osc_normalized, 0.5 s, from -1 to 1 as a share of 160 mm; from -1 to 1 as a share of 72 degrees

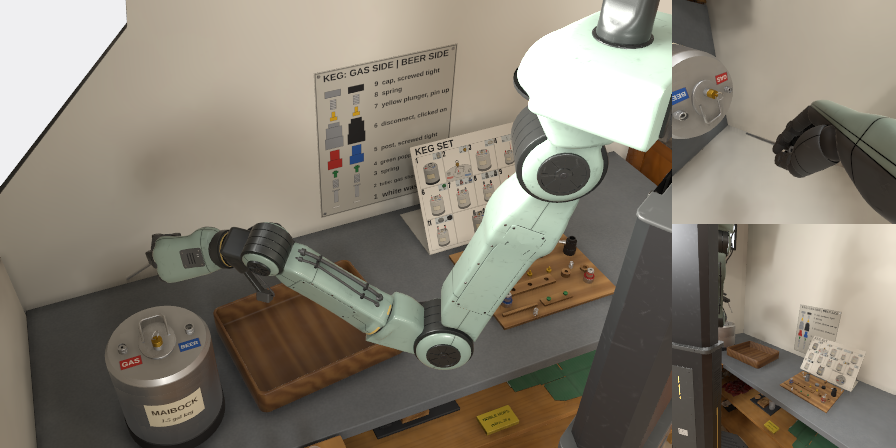R 663 261 1224, 82 -39 -42, 43 90 -1, 0, tips 20 51 148, 31 65 150, 8 62 150, -13 50 73. Base. Camera -234 819 2115, 51 -58 -64, -76 -64 -3

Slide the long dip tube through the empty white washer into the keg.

[-0.008, -0.023, 0.027, 0.059, 0.164, -0.098, 1.00, 0.000, 0.000, 0.000, 0.000, 0.000, 0.000, 0.000, 0.000, 0.000, 0.000, 0.000, 0.000, 0.000, 0.000, 0.000]
